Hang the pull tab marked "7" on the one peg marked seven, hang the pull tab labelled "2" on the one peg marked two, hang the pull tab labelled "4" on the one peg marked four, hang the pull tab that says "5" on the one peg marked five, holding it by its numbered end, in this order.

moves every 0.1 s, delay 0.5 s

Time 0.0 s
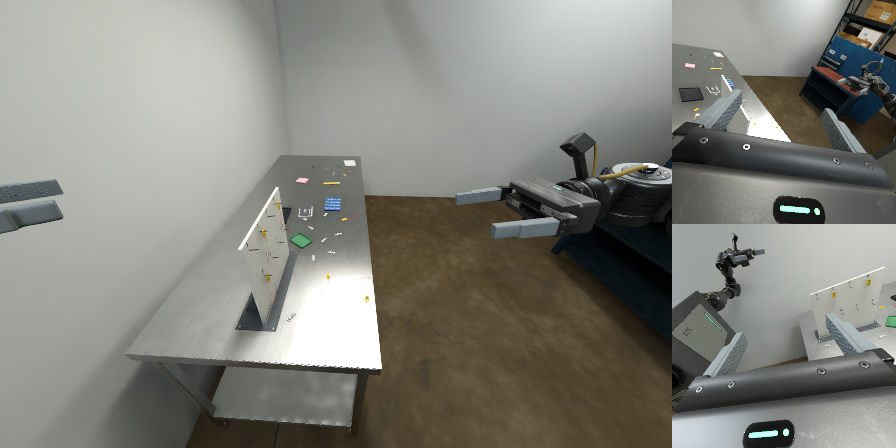C536 R558546323401517503505513599110e659555264 L420530306567512573574489434110e345568224

hold
B503500505
B509500517
B518501534
R497501504 L497501503 B527501550
B534502562
B537502568
B537502570
R499499498 L499500497 B535502566
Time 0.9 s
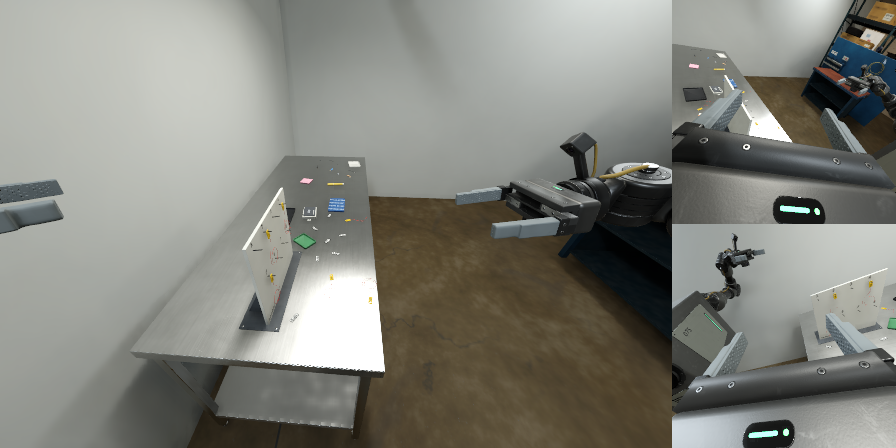C536 R558546323401517503505513599110e658555265 L420529306567512573574490434110e344568225

B531502559
B525501546
L501500499 B517501529
R502500498 L502499499 B508500513
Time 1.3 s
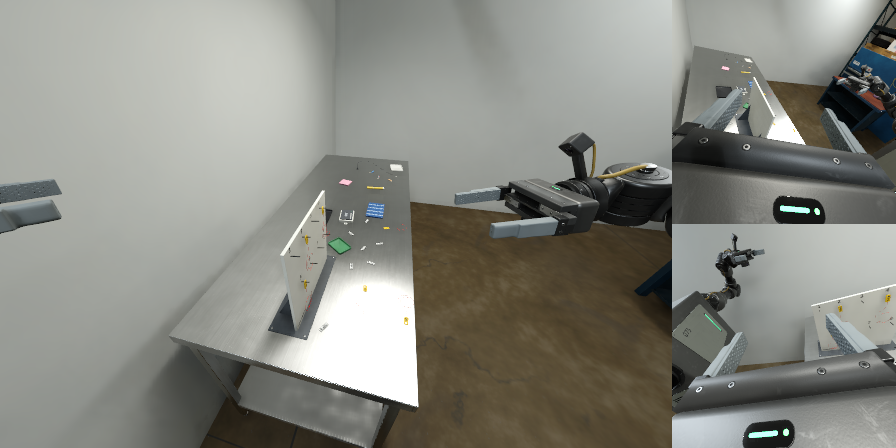C537 R558546323401517503505513599110e659555263 L420530306567512573574489434110e345568223

R504499496 L504498498
hold
hold
L499500500
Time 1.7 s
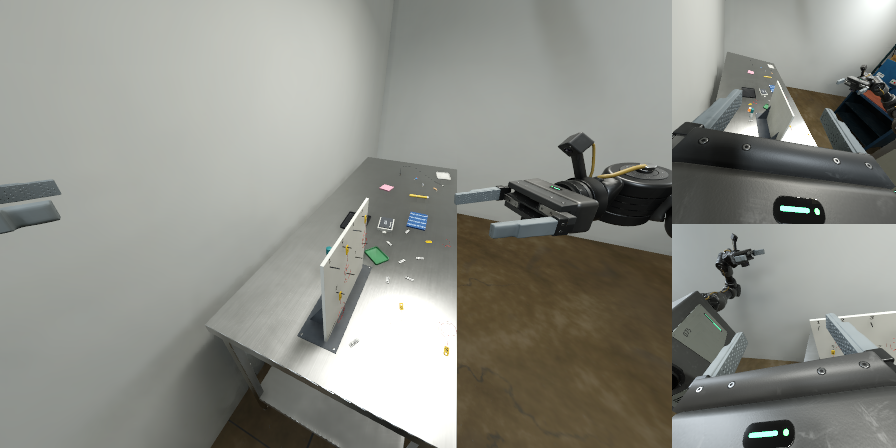C536 R558546323402517503505513599110e660555264 L420530305567512573574489434110e346568223

hold
hold
hold
hold
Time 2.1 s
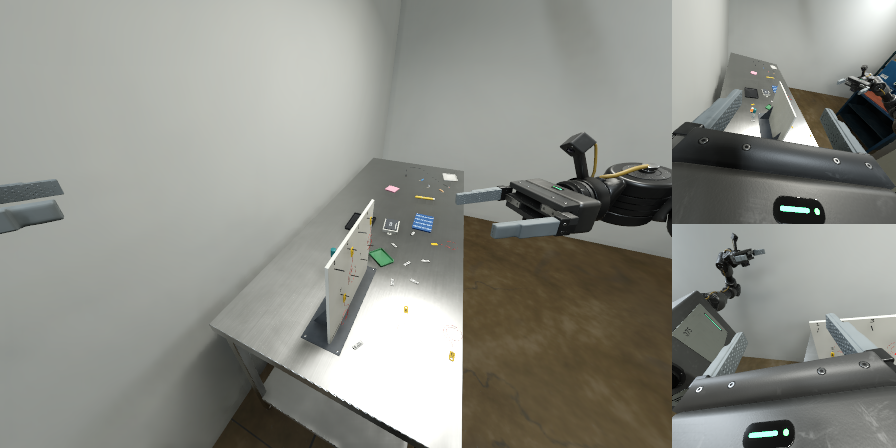C536 R558546323401517503505513599110e659555265 L420529306567512573574489434110e344567225

R500502500496501499500
R497506503491503499500
R495509506486505498500
R494511507483506497500
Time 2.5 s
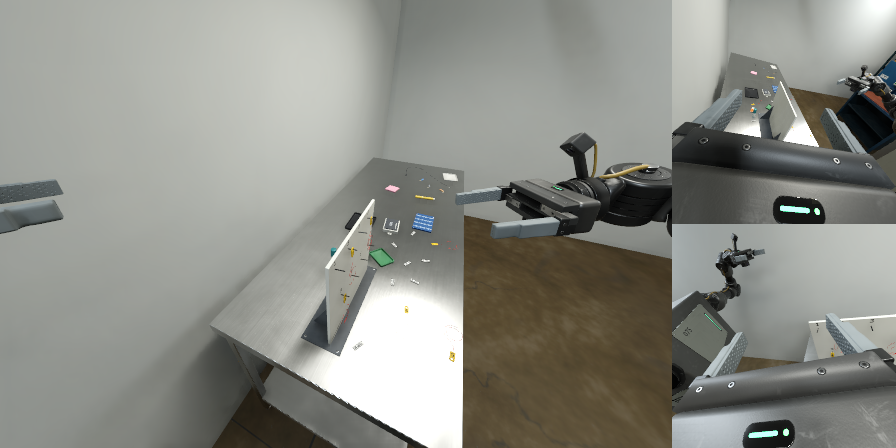C536 R558546323402517503505513599110e659555263 L420530306567512573574489434110e345567224

R494512506482506497500
R495513506482507497500
R495513506481507497500
R494513507481508498500
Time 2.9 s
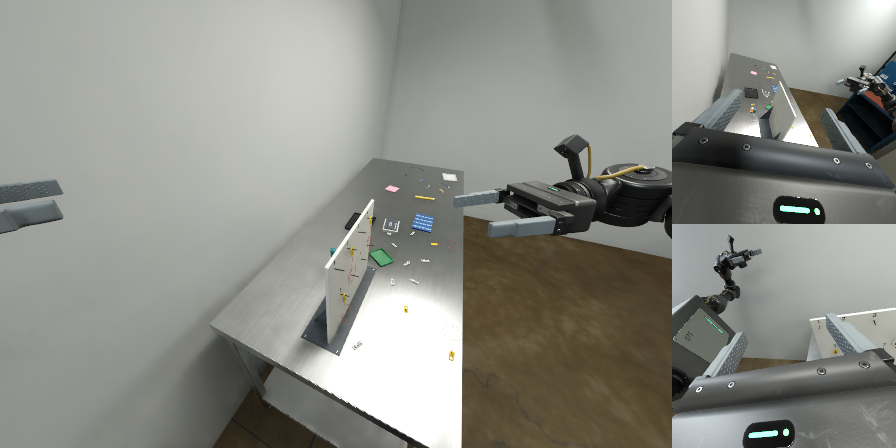C536 R557548324402519504509523597110e659556265 L420530306567512573574489434110e345568224

R494512508481508498500
R494512507481508498497
R494512507481508498500
R494513506482508498486
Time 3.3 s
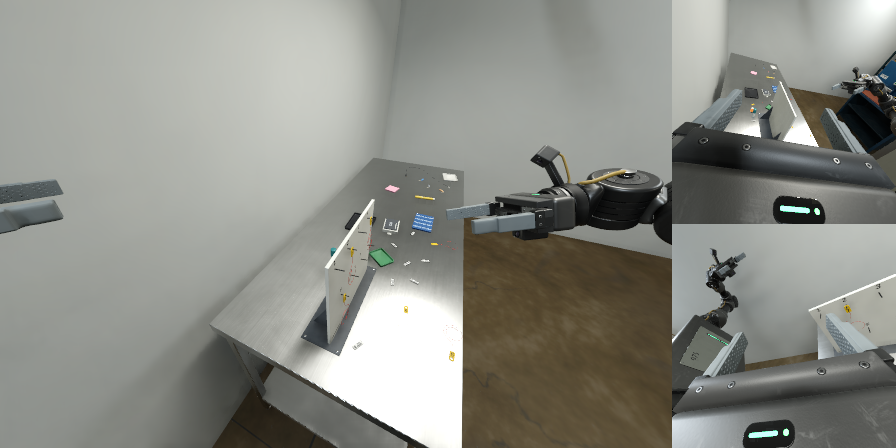C536 R555553327403524507518546587110e657560269 L420530306567512573574489434110e345568224

R495512506482508498500
R495512506482509498481
R495512507482510498500
R494513507481510499481
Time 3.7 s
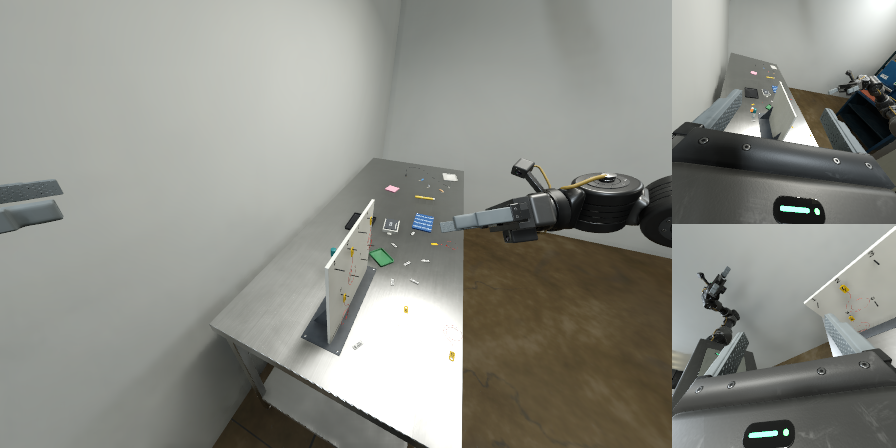C536 R552558330405529511528566569107e656563274 L420530306567512573574489434110e345568224

R494512507482509499500
R494512506482509499495
R495512506482510499500
R495512506482511499500
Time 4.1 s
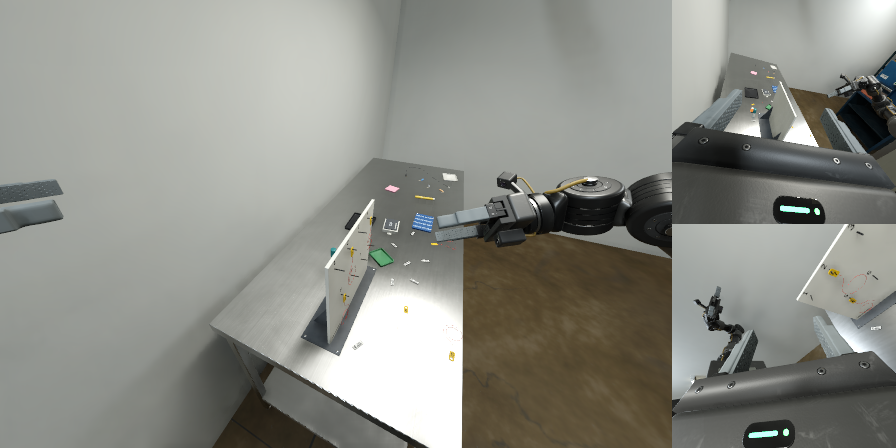C536 R550563332407535514537580547075e654565278 L420530306567512573574489434110e345568224

R495513507482511499500
R494512506483511500500
R494512507483511500500
R495512507483511500500
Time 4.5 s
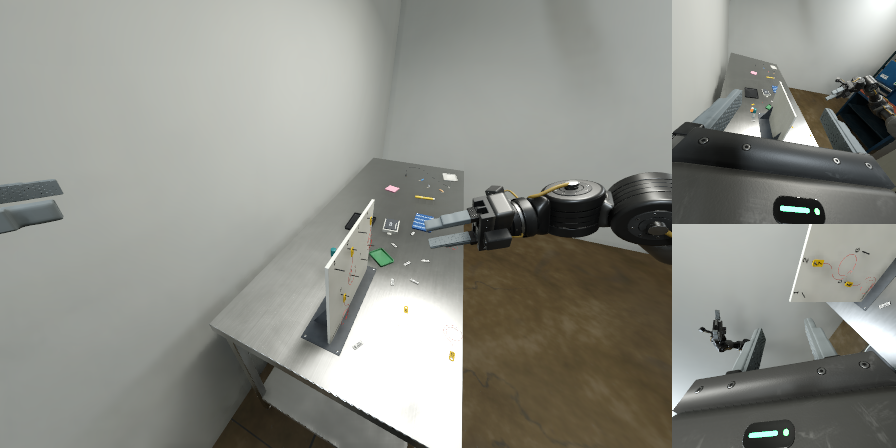C536 R548567335410539516542588524056e652567281 L420530306567512573574489434110e345568224

R495512507483511500500
R495512506483512500500
R495512506483512500500
R495512506483512500500
